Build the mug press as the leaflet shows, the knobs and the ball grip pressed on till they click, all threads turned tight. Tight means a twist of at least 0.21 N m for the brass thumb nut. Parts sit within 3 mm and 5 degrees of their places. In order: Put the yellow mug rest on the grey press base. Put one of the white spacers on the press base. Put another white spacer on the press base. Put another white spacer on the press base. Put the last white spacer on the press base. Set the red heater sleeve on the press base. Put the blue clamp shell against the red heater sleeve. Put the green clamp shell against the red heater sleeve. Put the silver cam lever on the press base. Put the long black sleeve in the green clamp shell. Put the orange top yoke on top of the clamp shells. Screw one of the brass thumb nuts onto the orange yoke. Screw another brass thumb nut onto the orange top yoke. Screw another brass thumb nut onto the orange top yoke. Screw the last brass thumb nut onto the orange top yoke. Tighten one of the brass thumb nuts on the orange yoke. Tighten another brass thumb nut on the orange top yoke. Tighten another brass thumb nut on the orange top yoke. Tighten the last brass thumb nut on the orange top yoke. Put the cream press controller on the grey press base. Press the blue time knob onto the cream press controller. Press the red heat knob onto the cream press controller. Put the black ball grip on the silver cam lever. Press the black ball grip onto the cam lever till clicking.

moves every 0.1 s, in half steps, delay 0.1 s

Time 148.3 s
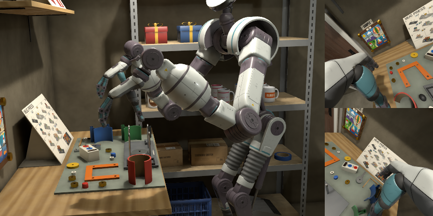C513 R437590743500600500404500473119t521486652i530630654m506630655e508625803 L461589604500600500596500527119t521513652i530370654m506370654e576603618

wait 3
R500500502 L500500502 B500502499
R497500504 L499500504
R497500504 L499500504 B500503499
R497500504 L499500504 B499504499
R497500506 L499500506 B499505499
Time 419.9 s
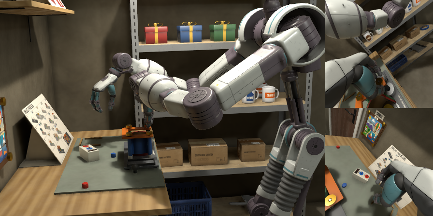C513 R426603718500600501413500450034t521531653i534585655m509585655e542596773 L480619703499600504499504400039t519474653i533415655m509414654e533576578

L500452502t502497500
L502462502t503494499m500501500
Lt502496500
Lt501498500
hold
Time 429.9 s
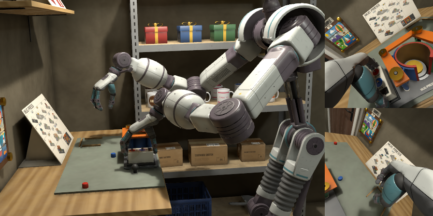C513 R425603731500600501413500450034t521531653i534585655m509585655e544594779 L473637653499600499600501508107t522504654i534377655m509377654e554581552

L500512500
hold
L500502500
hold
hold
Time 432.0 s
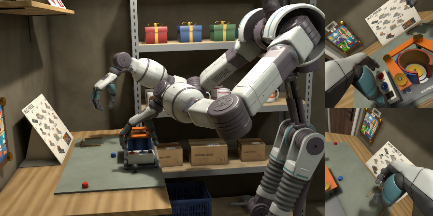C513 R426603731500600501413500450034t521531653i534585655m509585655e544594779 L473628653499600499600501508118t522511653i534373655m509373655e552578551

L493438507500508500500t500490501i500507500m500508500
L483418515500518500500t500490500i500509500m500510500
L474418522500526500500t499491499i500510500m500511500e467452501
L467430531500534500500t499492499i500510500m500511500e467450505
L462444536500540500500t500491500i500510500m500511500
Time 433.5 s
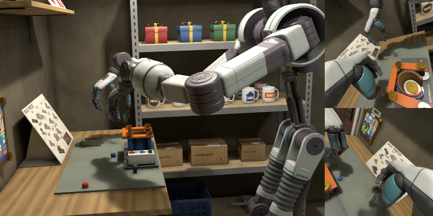C513 R426603731500600501413500450034t521531653i534585655m509585655e544594779 L450606675499600499569500428038t521472653i534413655m509413655e533559563

L462562534502542500500t500499500m500501500
L464574533500538502500t501495500i499502500m500502500
L473584526500530502500t500499500i499500500m500499500
L481588519500522502500i500499500m500499500
L488586510500514500500m500499500e500532538
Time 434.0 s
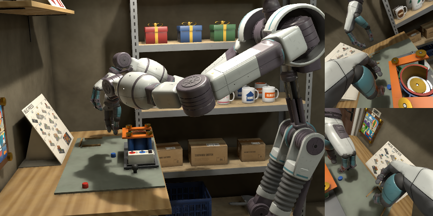C513 R425603731500600501413500450034t521531653i534585655m509585655e544594779 L440625685499600500539500408032t522468653i533416655m509415654e527567581

L495576505500508500500e503526529
L498546502
L500516502
hold
hold
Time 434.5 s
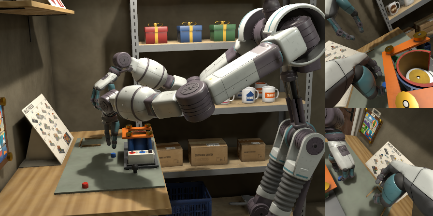C513 R425602731500600501413500450034t521531653i534585655m509585655e544594779 L439637686499600500534500406034t521469653i534414655m509415654e528571585

hold
L498524500
L498548500
L502560500
L498548500
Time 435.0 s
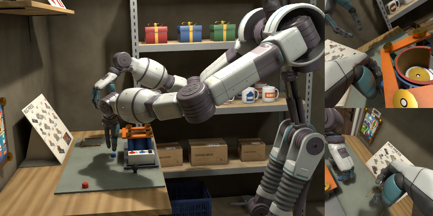C513 R426603731500600501413500450034t521531653i534585655m509585655e544594778 L439644686499600500534500406034t521469653i534414655m509415654e529574587

L500530500
hold
hold
hold
Lt500499500i500502500m500502500
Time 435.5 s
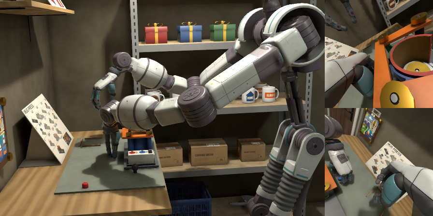C513 R426602731500600501413500450034t521531653i534585655m509585655e544594778 L439649686499600500534500406034t521469653i534414655m509415654e530576588

Lt500496500i500505500m500505500
Li500505500
Lt500496500i500505500m500505500
Lt500497500i500505500m500505500
Lt500497500i500505500m500505500
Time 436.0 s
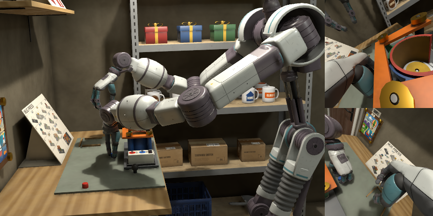C513 R426603731500600501413500450034t521531653i534585655m509585655e544594779 L439649686499600500534500406024t522465653i534420655m509421654e530576588

Lt500497500i500505500m500505500
Lt500496500i500505500m500505500
Lt500496500i500506500m500505500
Lt499500500i500501500m500501500
Lt500496499i500501499m500501499
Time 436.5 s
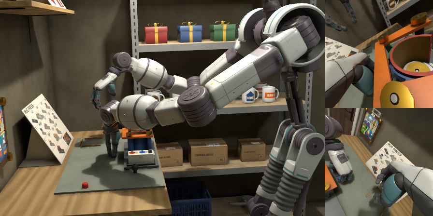C513 R426603731500600501413500450034t521531653i534585655m509585655e544594779 L439649686499600500534500406015t522462653i534427655m509427655e530576588

Lt500495499i499501499
L500498500t501493499i499503499m500503499
L500478500t500494499
L500452500t500495499e493476483
L500418500e488460474
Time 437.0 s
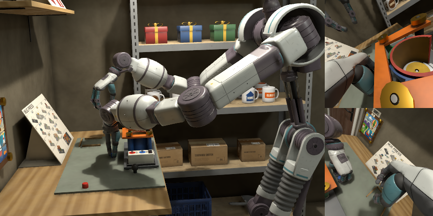C513 R426603731500600501413500450034t521531653i534585655m509585655e544594779 L439648686499600500534500406014t522461653i533427655m509427655e529576588

L505396497500498500500e487454465
L517388485500490500500e497454447
L531392473500480500500e510456429
L548406453502470500500e525462407
L567422440502460498500
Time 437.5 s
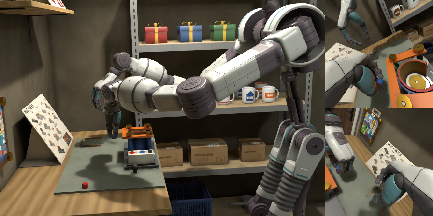C513 R425603731500600500413500450034t521531653i534585655m509585655e544594779 L443620682498600500543501410014t522461653i533427655m509427655e530563571

L581450428500452498500
L585470425500448498500
L588498423500446498500
L586522423500446498500
L576554431500452498500
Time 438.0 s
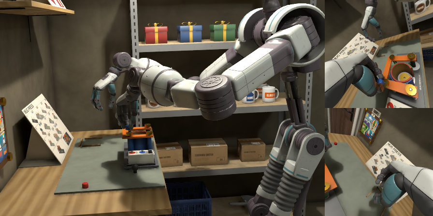C513 R426603731500600500413500450034t521531653i534585655m509585655e544594779 L464611663498600500577502437014t522461653i533427655m509427655e547563546

L562574445500462498500
L540578466498476498500
L519564485498488500500
L505538495
hold
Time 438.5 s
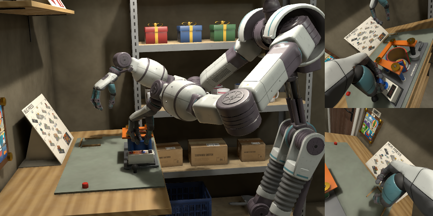C513 R426602731500600501413500450034t521531653i534585655m509585655e544594779 L475626653498600500590502457014t522461653i533427655m509427655e557572541

L500502500
hold
hold
hold
L498504502498500500500
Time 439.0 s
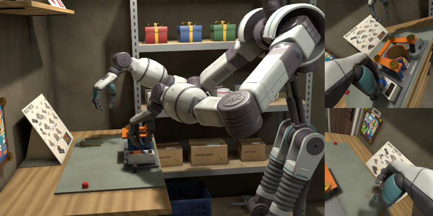C513 R426603731500600501413500450034t521531653i534585655m509585655e544594779 L475628653498600499590501457014t522461653i533427655m509427655e558573541

L497506504496500501500e493496505
L497508504496500501500
L497508504496500501500
L500510502
L500510500
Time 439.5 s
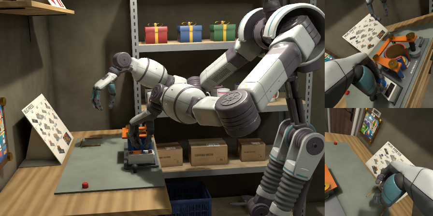C513 R426603731500600501413500450034t521531653i534585655m509585655e544594778 L475630654498600496590501457014t522461653i533427655m509427655e557572543

L500512498
L500514498
L500510500
hold
hold
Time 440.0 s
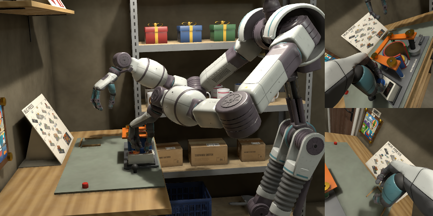C513 R426603731500600501413500450034t521531653i534585655m509585655e544594779 L475632653498600496590501457014t522461653i533427655m509427655e557574543

hold
L500502500t501490497i500505498m499506497
L500504500t502484495i499508498m499508496
L500506500t502481494i499509497m499510496
L500508500t502481494i498509497
L500512500
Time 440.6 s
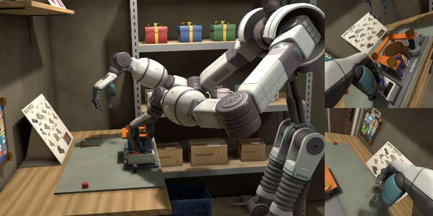C513 R426602731500600501413500450034t521531653i534585655m509585655e544594778 L475633653497600496590501457012t522460653i534428655m509428654e557574543

L500516500
L500522500
L500528500
L500532498
L500534498
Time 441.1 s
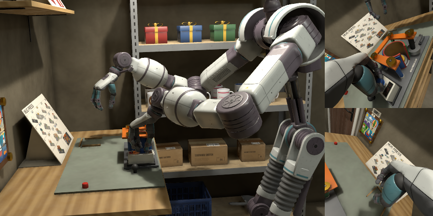C513 R426603731500600501413500450034t521531653i534585655m509585655e544594778 L475633654497600497590501457012t521461653i534429654m508429654e558575544

L500534498
hold
L500526498
L500518498
L500510498
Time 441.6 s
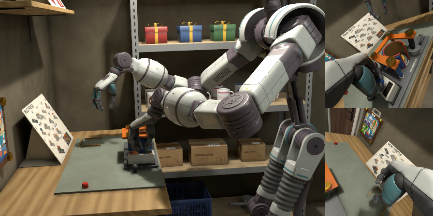C513 R426603731500600501413500450034t521531653i534585655m509585655e544594778 L475633654497600497590501457012t521461653i534429654m508429654e557575544

L500502498
L500498500
L500496500
L500496500
L500496500
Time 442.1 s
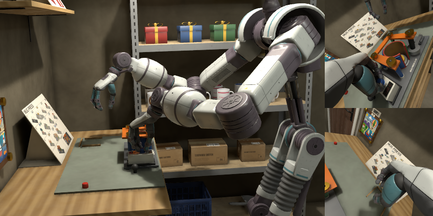C513 R425603731500600501413500450034t521531653i534585655m509585655e544594779 L475633654498600496590501457012t522460653i534428654m508428654e557575543

Lt501482495i498510497
L500498500
hold
hold
L500496500
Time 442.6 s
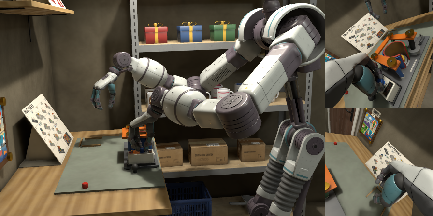C513 R425602731500600501413500450034t521531653i534585655m509585655e544594779 L475632654497600496590501457011t522460653i534428655m508428655e557574543

L500494500
hold
hold
hold
L502504500t501491498i499505499m500505498e498496498
L502508500t499500500i500501500m500501500
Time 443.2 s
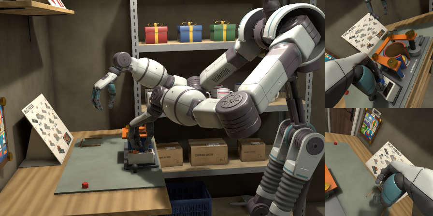C513 R425602731500600501413500450034t521531653i534585655m509585655e544594779 L475632653498600496590501457012t522460653i534428655m508428655e557574543

Lt500501500i500499500m500499500
hold
Lt500500499i500499499m500499499
L500500500i500499500m500499500
L500498500t500504500i500495500m500494500
L498494498t500508500i500491500m500490500
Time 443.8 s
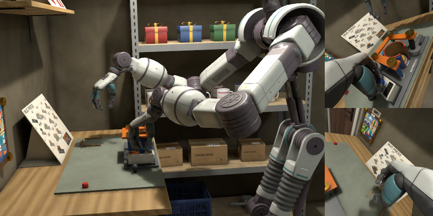C513 R426602731500600501413500450034t521531653i534585655m509585655e544594779 L475632653497600496590501457017t521463653i534426655m509426655e557574543

L488484488500496500500t500506500m500492499
L470472471500492500500t500502500i500496500m500496500
L444470444502484500500t500498500
L424476423502478500500
L411486410502474498500t500498500m500501500e496476487
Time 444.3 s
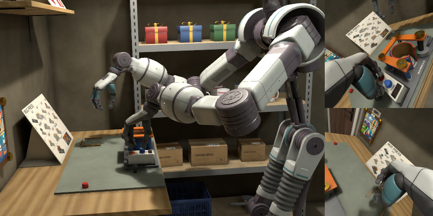C513 R426602731500600501413500450034t521531653i534585655m509585655e544594779 L467627646498600497594501465030t521468653i534418655m509417655e557570541

L406492407502474498500e491478492
L406502405500474500500e492484499
L408508408500474500500e491492505
L410512408502474502500e488496510
L410524408502474502500e486502514
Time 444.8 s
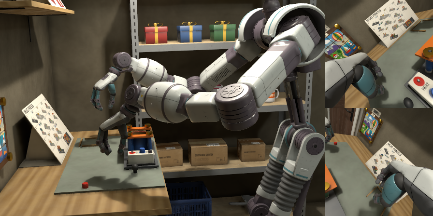C513 R425602731500600501413500450034t521531653i534585655m509585655e544594779 L445626624500600498599500485028t521466653i534418655m509418655e555566540

L411536410500474502500e480508521
L416546417500476502500e477512529
L435558439500482502500e483518530
L458562459500488502500e490520527
L483546481
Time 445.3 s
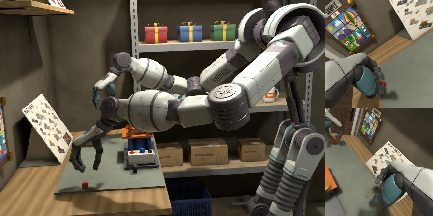C513 R425602731500600501413500450034t521531653i534585655m509585655e544594779 L423637602500600500600500506028t521466653i534418655m509418655e549569547

hold
hold
hold
hold
hold
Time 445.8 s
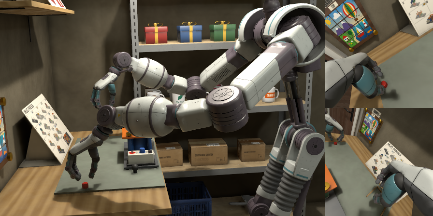C513 R426603731500600501413500450034t521531653i534585655m509585655e544594779 L422641600500600499600500508028t521466653i534418655m509418655e549570548

L500518502t500503500i500497500m501497500
L502532502
L504542503
L500532500m500499500
L500520498
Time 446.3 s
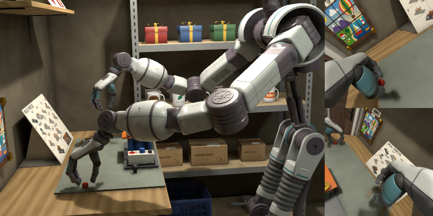C513 R426603731500600501413500450034t521531653i534585655m509585655e544594779 L422647601500600499600500508034t521469653i534415655m509415655e550573550

hold
hold
hold
hold
Lt500499500i500503500m500502500
Lt500495500i500506500m500505500
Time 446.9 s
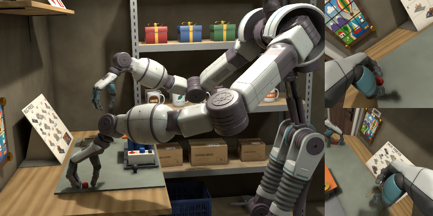C513 R426603731500600501413500450034t521531653i534585655m509585655e544594779 L422649601500600499600500508034t521469653i534415655m509415655e550574550

Li500506500m500505500
Lt500496500i500506500m500505500
Lt500497500i500506500m500505500
Lt500497500i500506500m500505500
Lt500496500i500507500m500506500
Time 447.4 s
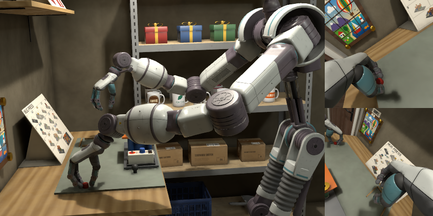C513 R426603731500600501413500450034t521531653i534585655m509585655e544594779 L422649601500600499600500508018t521463653i534425655m509423655e550574550

Lt500496500i500507500m500506500
Lt500499500i500502499m500501499
Lt500496499i499502499m500501499
L500498500t501494498
L501478504t501493498i499504499m499503499
